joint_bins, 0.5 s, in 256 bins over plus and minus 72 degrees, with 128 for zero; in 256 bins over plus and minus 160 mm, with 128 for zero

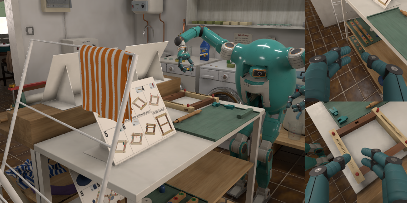R joints 92 134 -81 122 149 -55 20, 364 -379 192, 33 57 -75, 87 -50 0, 20, tips 0 -19 145, 12 18 146, -12 18 146. L joints 85 100 -75 97 -55 23 -119, 622 396 152, 71 -38 -59, -48 -88 -1, 20, tips 0 19 145, 12 -18 146, -12 -18 146. Torso joints 419. Base. Camera 2057 804 577, -72 -64 -29, -66 75 0

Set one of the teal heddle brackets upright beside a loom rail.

128 128 128 127 128 128 128 41 128 128 128 128 128 128 128 128 128 128 128 128 128 127 128 129 41 128 128 128 128 128 128 128 128 128 128 129 110 124
